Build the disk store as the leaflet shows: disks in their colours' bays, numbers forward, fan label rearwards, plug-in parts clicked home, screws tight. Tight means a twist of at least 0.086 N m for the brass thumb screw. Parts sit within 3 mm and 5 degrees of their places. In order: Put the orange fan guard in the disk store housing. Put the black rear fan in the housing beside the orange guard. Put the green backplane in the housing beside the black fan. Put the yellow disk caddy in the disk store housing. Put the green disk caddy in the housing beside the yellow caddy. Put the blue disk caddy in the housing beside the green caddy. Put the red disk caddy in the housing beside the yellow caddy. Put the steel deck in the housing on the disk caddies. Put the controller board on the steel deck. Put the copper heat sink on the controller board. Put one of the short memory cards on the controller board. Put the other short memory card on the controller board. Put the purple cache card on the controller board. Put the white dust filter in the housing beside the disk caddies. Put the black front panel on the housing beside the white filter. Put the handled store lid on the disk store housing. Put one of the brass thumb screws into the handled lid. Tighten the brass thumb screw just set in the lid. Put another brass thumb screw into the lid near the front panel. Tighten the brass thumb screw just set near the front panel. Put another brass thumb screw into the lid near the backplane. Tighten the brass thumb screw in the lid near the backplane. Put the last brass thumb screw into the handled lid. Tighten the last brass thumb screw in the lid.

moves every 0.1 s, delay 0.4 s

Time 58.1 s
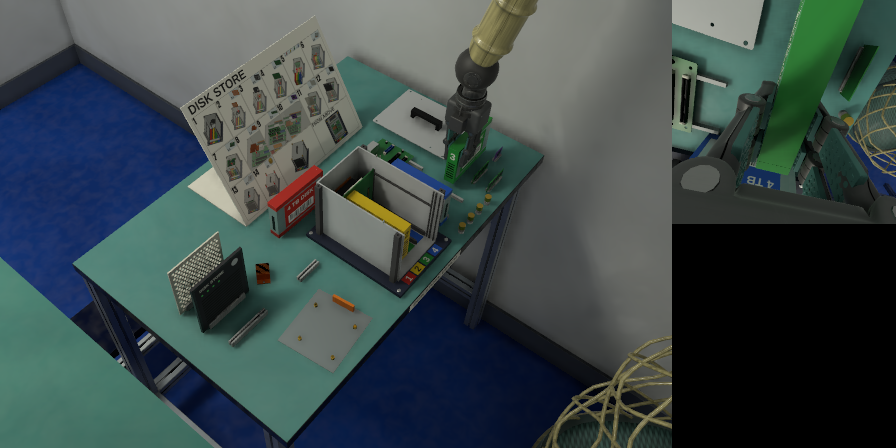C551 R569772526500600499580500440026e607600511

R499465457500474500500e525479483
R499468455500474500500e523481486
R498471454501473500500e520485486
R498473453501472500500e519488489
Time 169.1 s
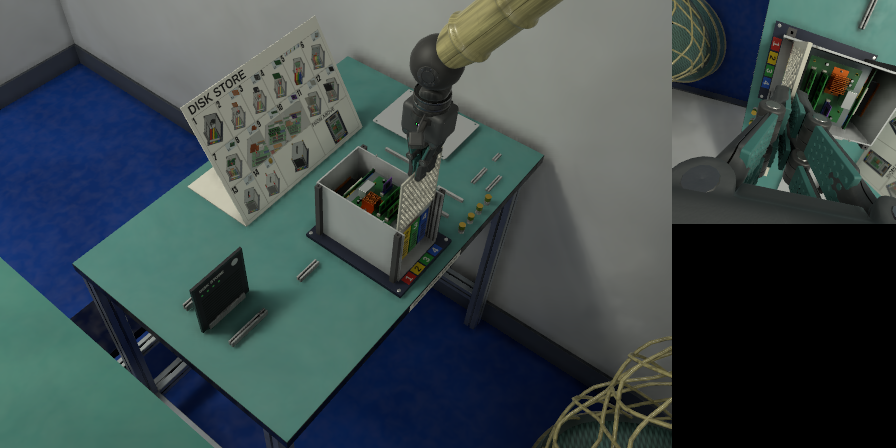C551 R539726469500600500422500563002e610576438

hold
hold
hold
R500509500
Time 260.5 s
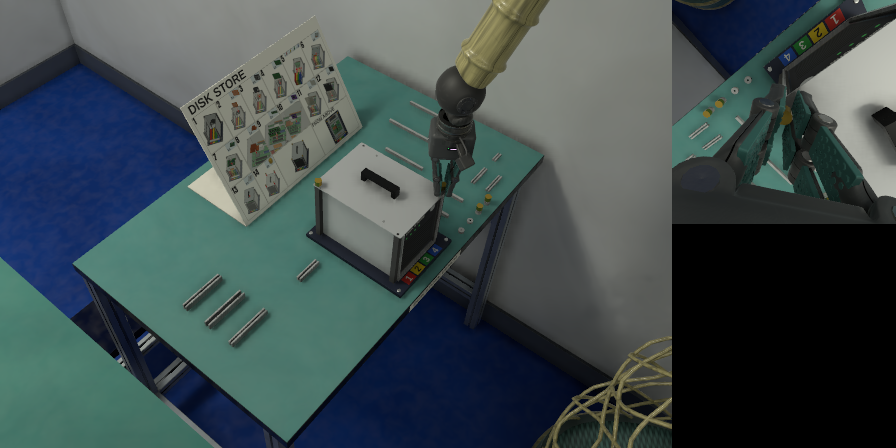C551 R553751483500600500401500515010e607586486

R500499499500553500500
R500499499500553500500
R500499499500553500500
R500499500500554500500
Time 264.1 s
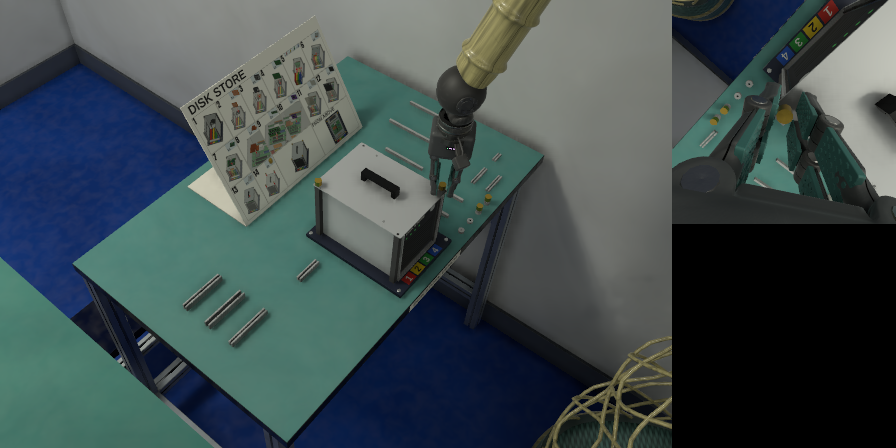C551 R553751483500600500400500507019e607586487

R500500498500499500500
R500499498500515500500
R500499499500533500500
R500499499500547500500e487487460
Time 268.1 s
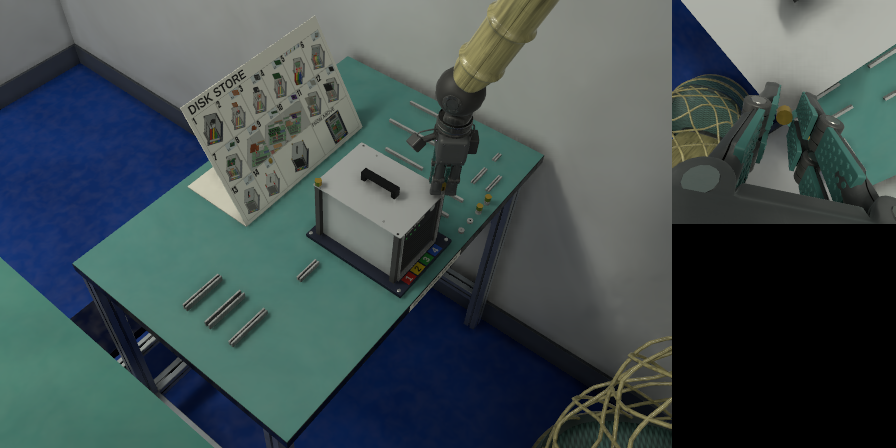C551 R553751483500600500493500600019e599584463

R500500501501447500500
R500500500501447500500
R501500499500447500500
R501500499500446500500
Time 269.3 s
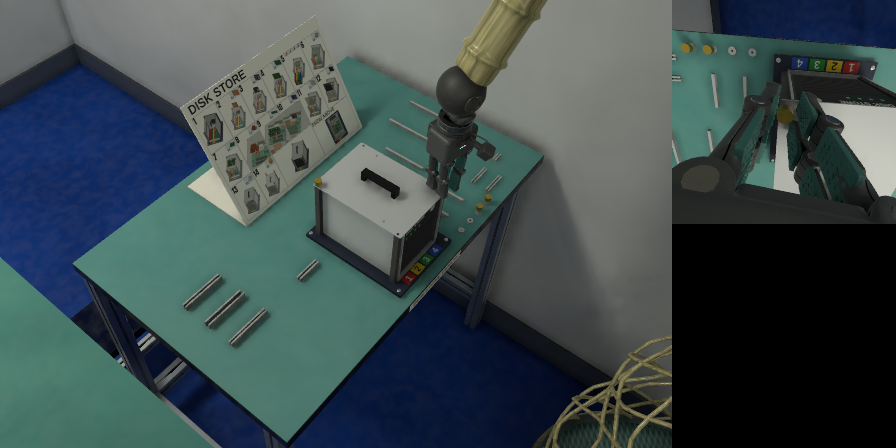C551 R553751483500600501423500436018e612591503

R500500500500555500500
R500500500500555500500
R500500500500554500500
R500500500500554500500e488496462
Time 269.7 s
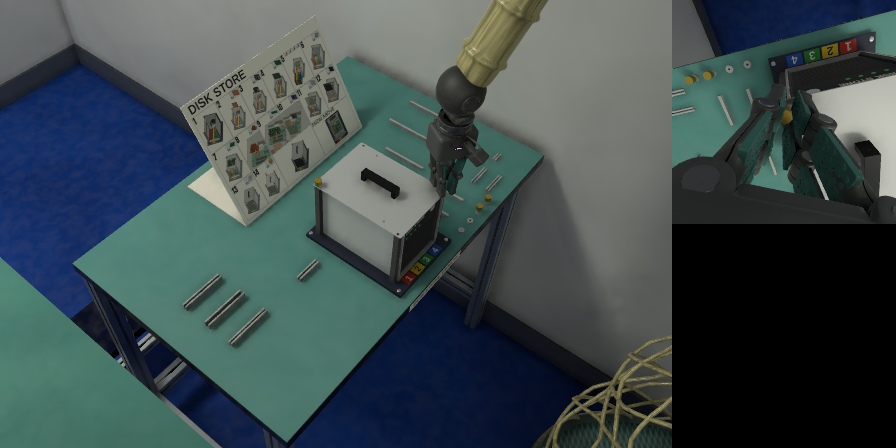C551 R553751483500600500403500474010e610588495

R500500500500553500500
R500499500500553500500
R500499500500553500500
R500499500500553500500
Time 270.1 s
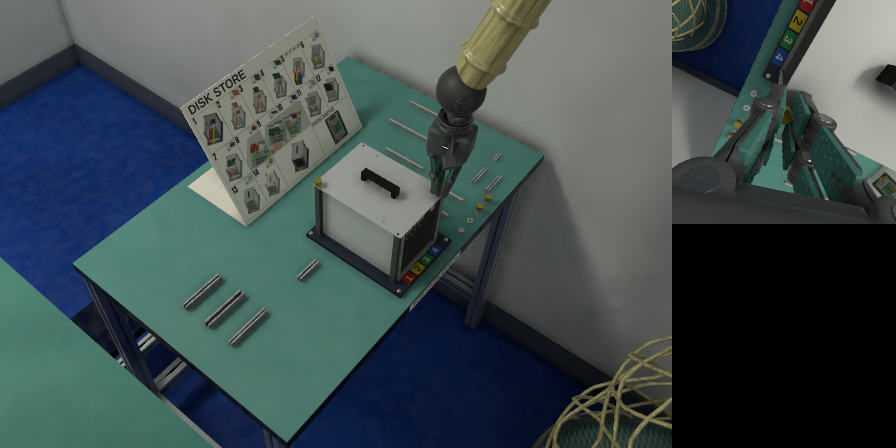C551 R553751483500600500411500545009e605585480

R500499499500554499500
R500499499500554499500
R500499499500553500500
R500499500500553500500e489507461
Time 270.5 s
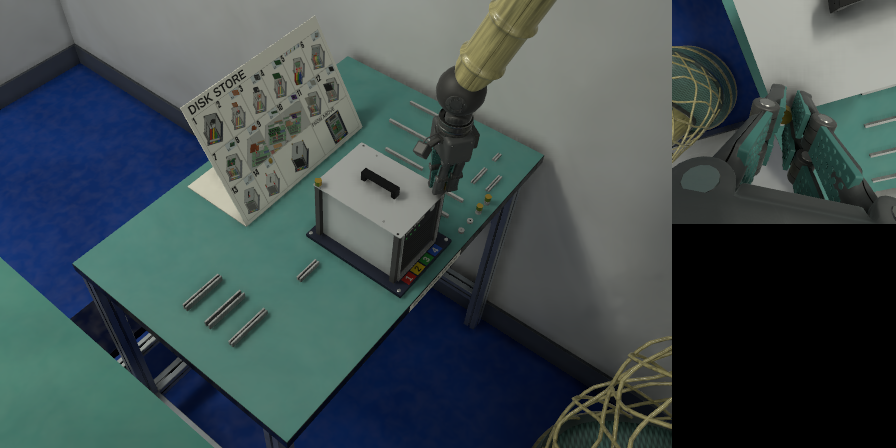C551 R553751483499600500481500598009e600584466

R501499500500553500500
R500499499500553500500
R500499499500551500500
R500499499500537500500
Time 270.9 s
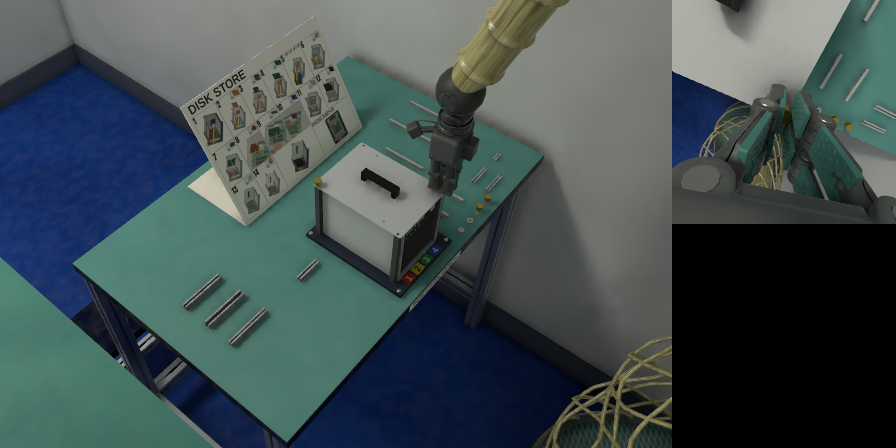C551 R553751483500600500559500581009e596585452

R500499499500521499500
R500499500500509499500
hold
hold
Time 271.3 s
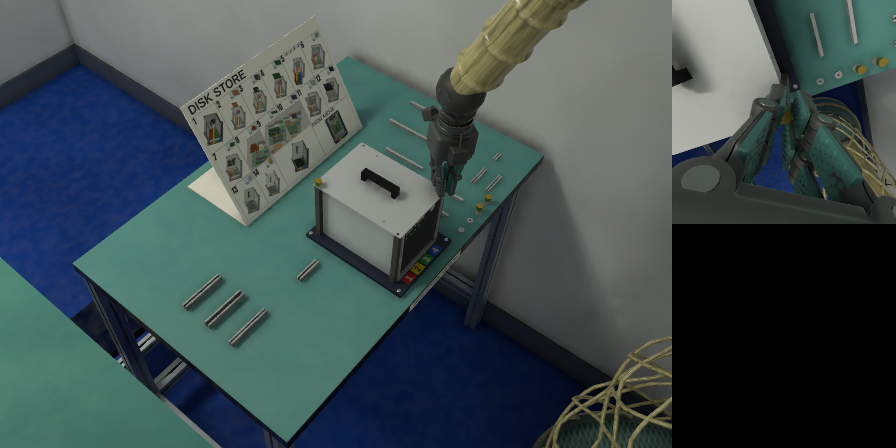C551 R553751483499600500599501514009e591590435

R500499499501492500510
R500499499501483500500
R501499500500467500500e507491523
R501500500500453500500
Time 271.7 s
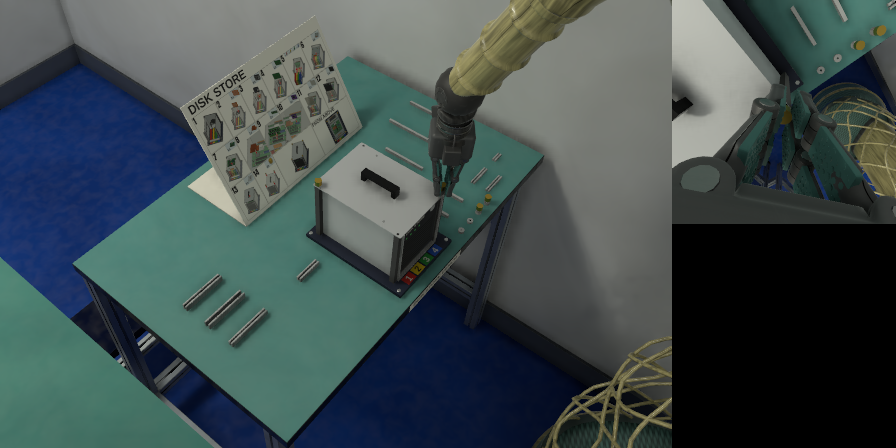C551 R553751483500600500600500494009e590592430

R500500501500447500500
R500500500500447500500
R500500499501447500500
R500499499501446500500
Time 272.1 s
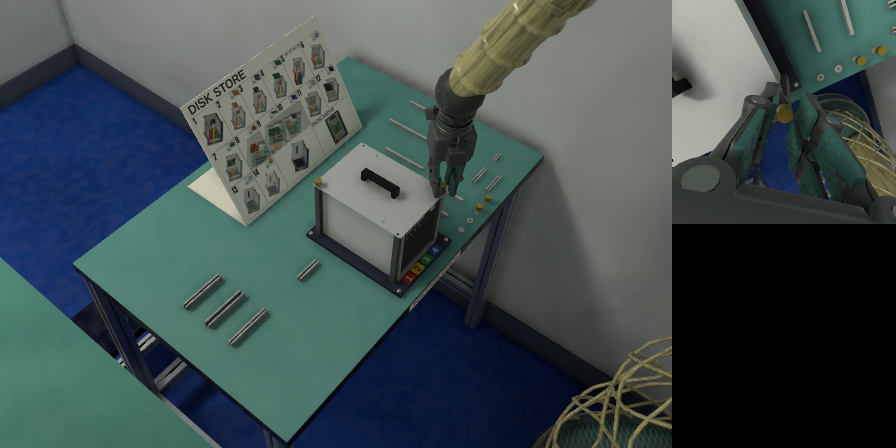C551 R553751482500600500598500521019e591589435

R500499500500446500500
R500500500500447499500
R500500500501447500500
R500500499501447500500
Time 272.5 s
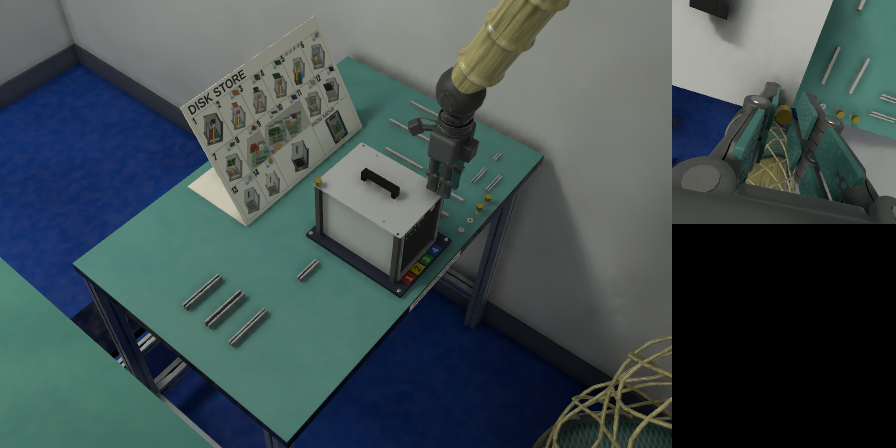C551 R553751482500600500552500585019e596585452

R501499499500447500500e509500529
R501500501500447500500
R500500500500446500500
R500500500501446500500
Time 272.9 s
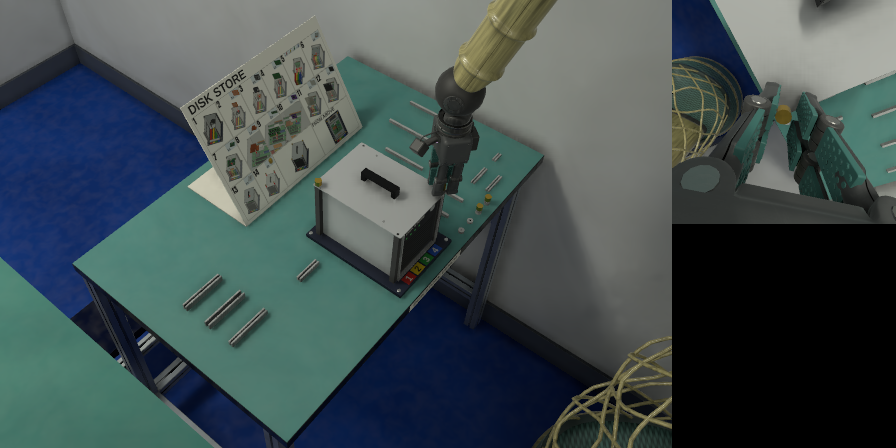C551 R553751483500600500473500596019e601584466

R500500499501447500500
R500500499500447499500
R500499500500447500500
R500500501500449500500
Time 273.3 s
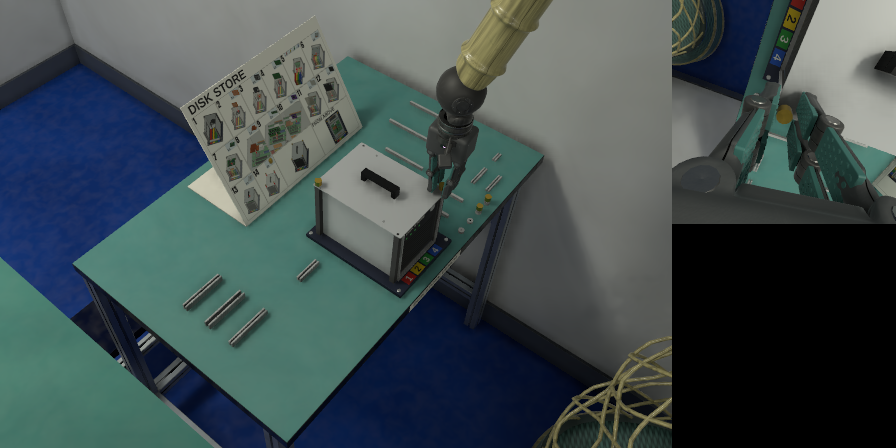C551 R553751483500600500411500546019e605585480

R500500500501463500500
R500500499501480500489
R500499498500499500500
R500499499499515500500
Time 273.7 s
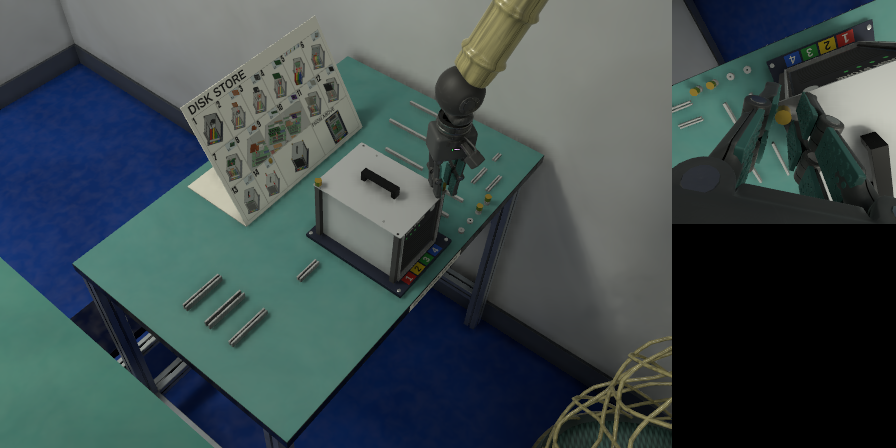C551 R553751482500600500406500467019e610588496

R500499500500532500500
R500499500500546500500
R500499499500553500500
R500499500500555500500
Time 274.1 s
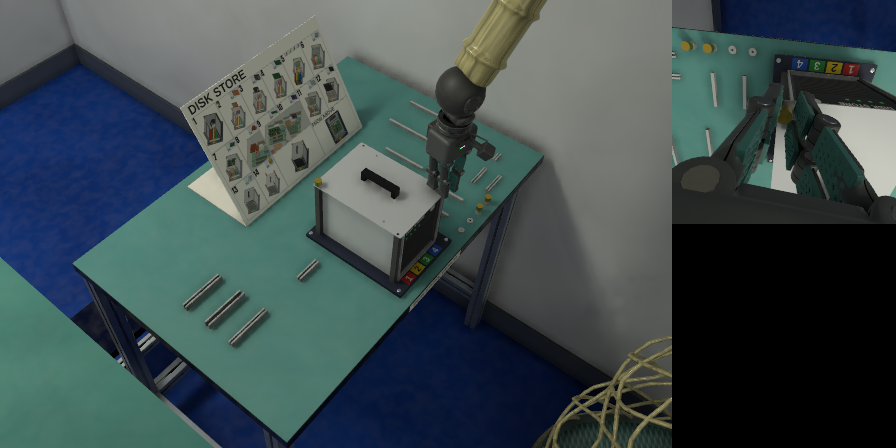C551 R553751482500600501422500438010e612591503

R500499500500555500500
R500499500500554500500
R500499500501553500500
R500499500501553500500e489496460
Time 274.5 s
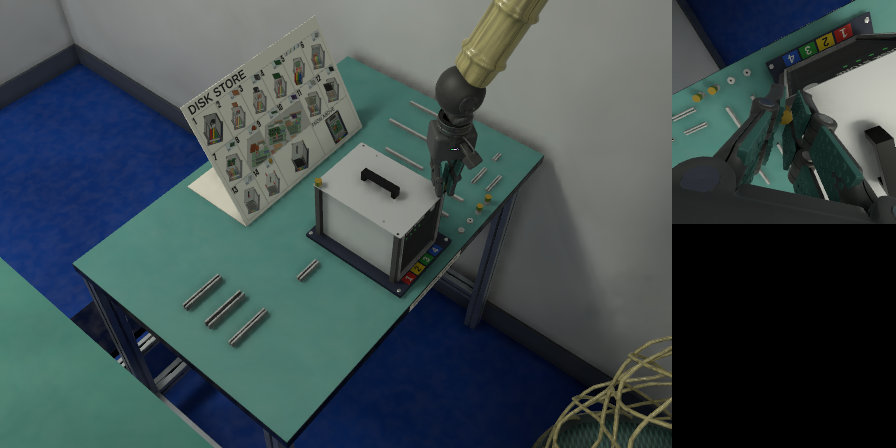C551 R553751483500600500400500494010e608587491

R500499500500554500500
R500499500500554500500
R500499500500553500500
R500499499500553500500
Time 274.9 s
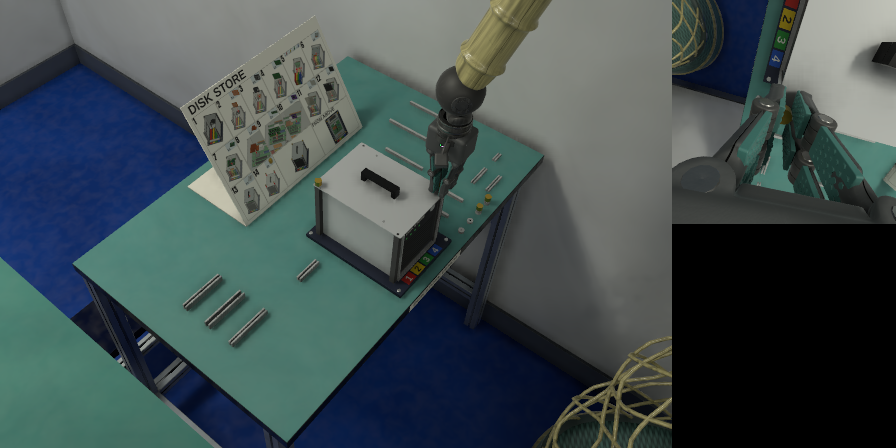C551 R553752483500600500428500569010e603584476

R500499499500553500500e489503461
R500499500500553499500
R500499500500553499500
R500499499500553500500
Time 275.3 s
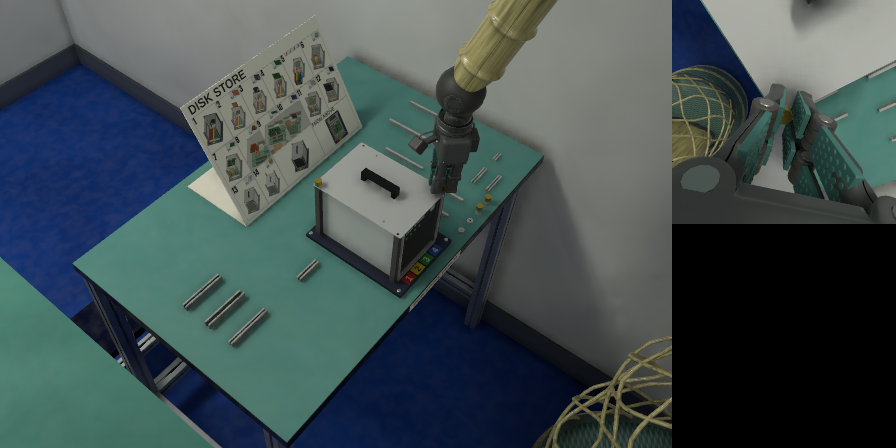C551 R553752483500600500502500600010e599584463

R501499499501554500500
R501499499501551500500
R500499499500537500500
R500499499500521500500
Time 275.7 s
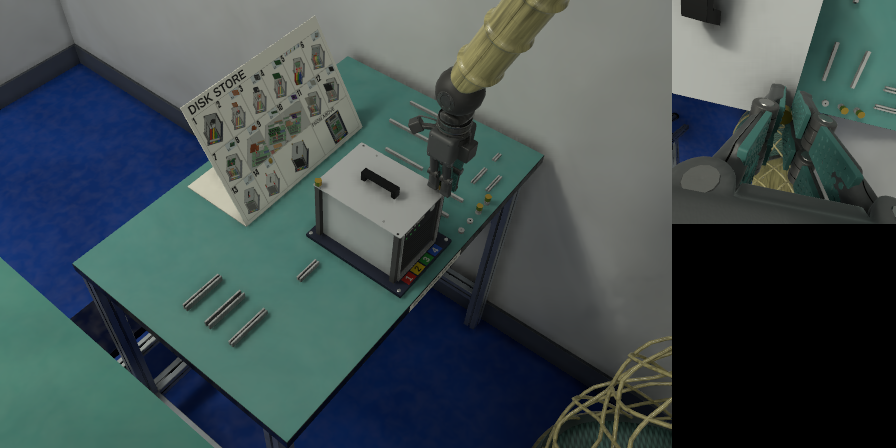C551 R553752483500600499566500575010e594586447

R500499500500509500500
hold
hold
R500499499500492500509
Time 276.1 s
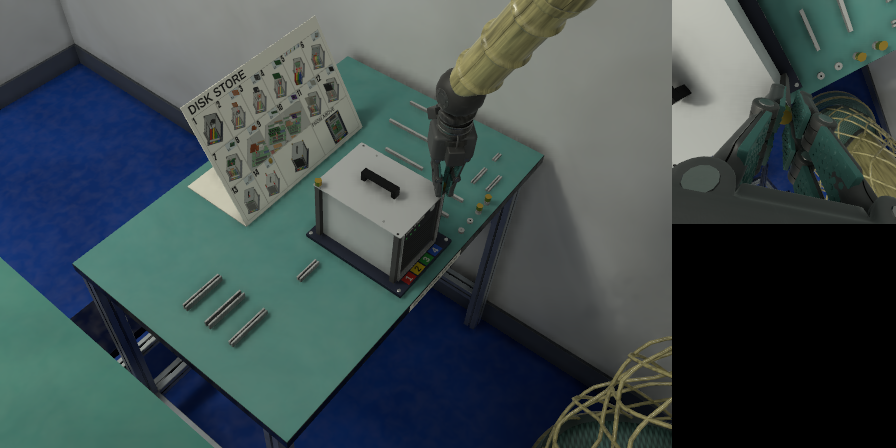C551 R553752483500600500600500503010e590591432

R500499499500482500500
R500499499500467499500
R501499500501454499500e509490530
R500499501501447500500
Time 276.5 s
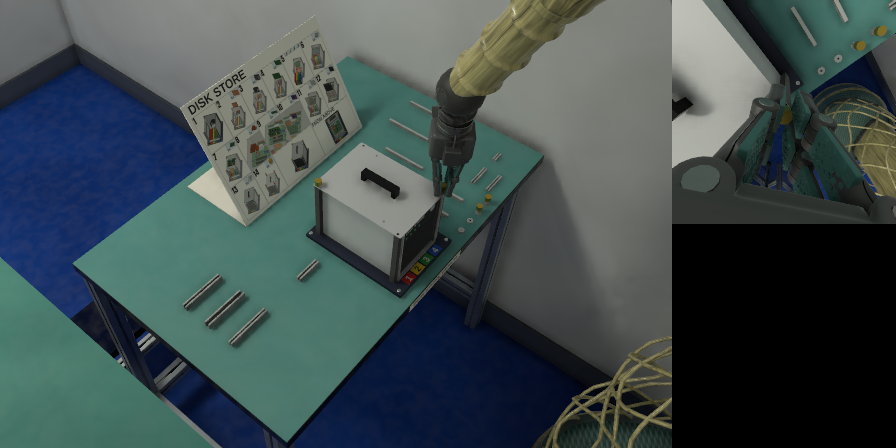C551 R553752483500600500600500494010e590591430

R500500501500446500500e511491538
R501500500500446500500
R500500499500446500500
R500499499500447500500
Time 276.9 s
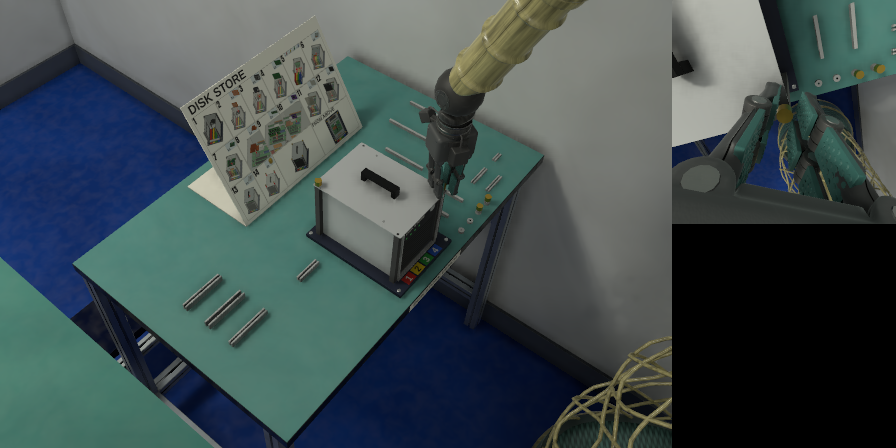C551 R553751482500600500592499540019e592588439

R500500500500447500500
R500500500501447500500
R500500500501447500500
R500499499500447500500e509500528
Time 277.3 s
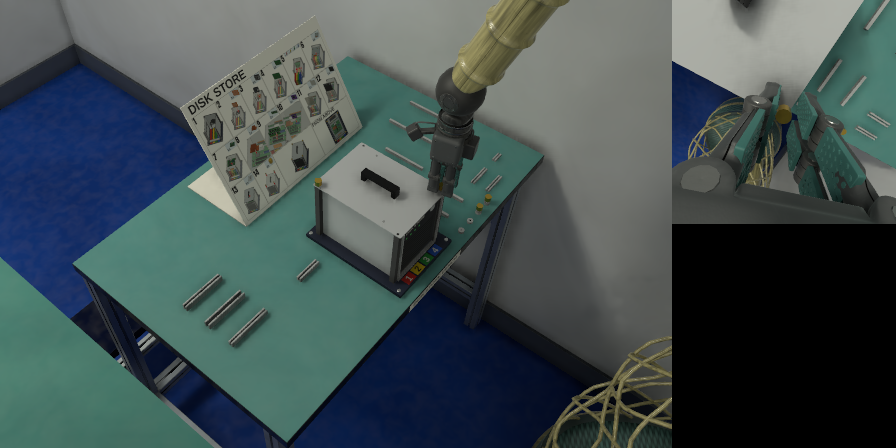C551 R553751483500600500533500594019e597585456

R500499500500446500500
R500500500501446500500
R501500500501447500500
R501500499500447499500
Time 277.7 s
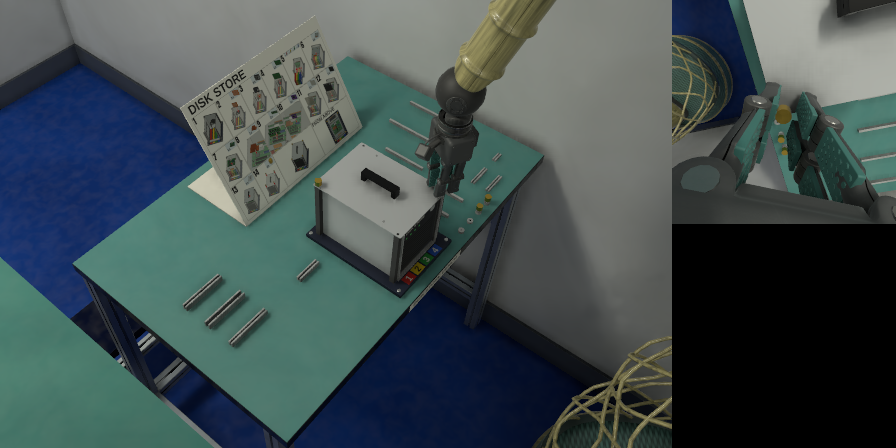C551 R553751483500600501463499593019e602584470

R500500499500447499500
R500500500500447500500
R500500500500449500500
R500499500500463500500
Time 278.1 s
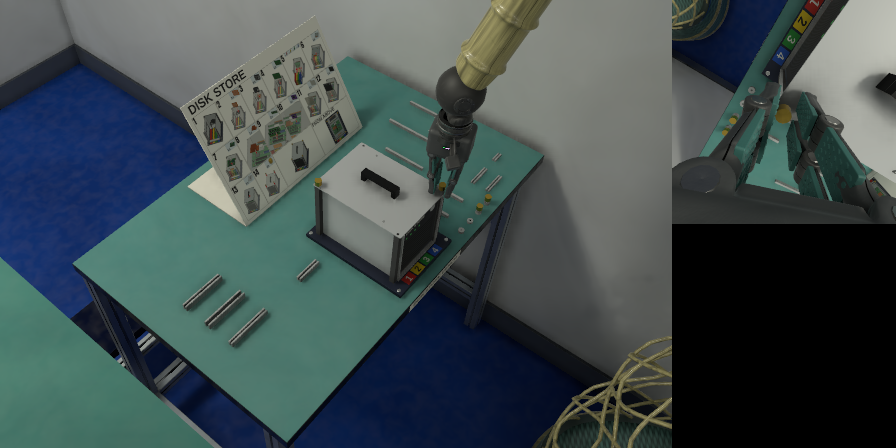C551 R553751483500600500404500527019e606585483

R500499500500481501490
R500500499500499501500
R500500498500514500500
R500500499500532499500
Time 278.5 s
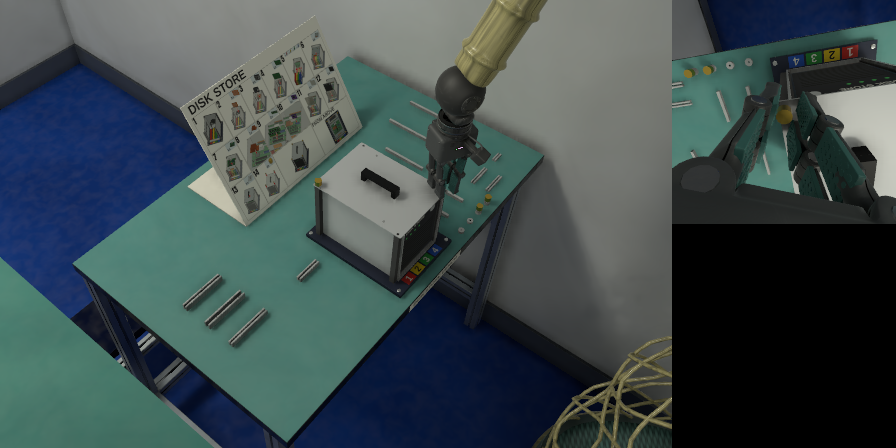C551 R553751483500600500414500450019e611590500

R500499499500547500500
R500499499500553500500
R500499499500554500500
R500499500500554500500
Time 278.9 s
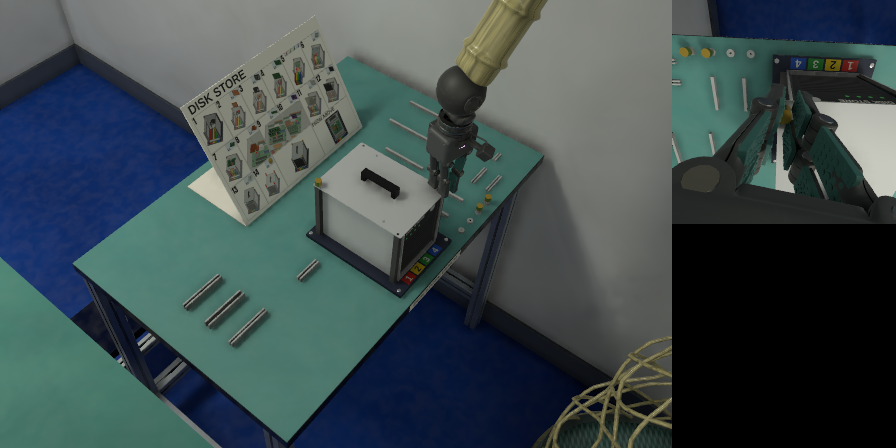C551 R553751483500600500417500444011e612590502

R500499500500554500500
R500499500500553500500
R500499500500553500500
R500499500500554499500e488498461
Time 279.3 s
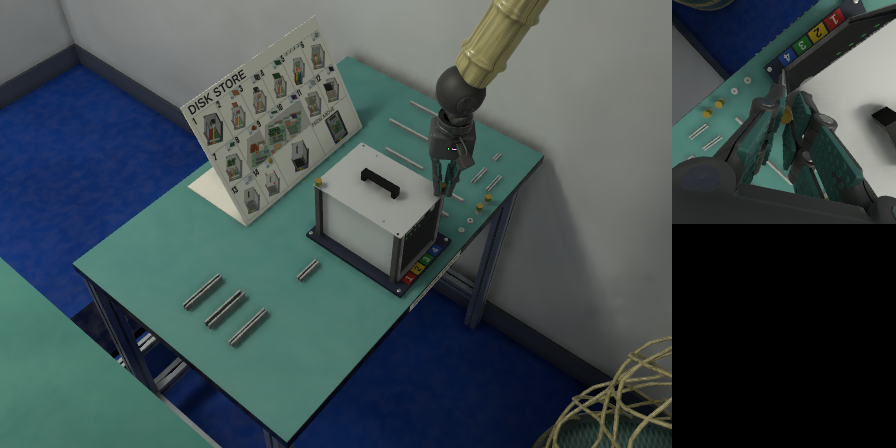C551 R553751483500600500401500515010e607586487

R500499499500553499500
R500499499501553500500
R500499499501553500500
R500499500500553500500
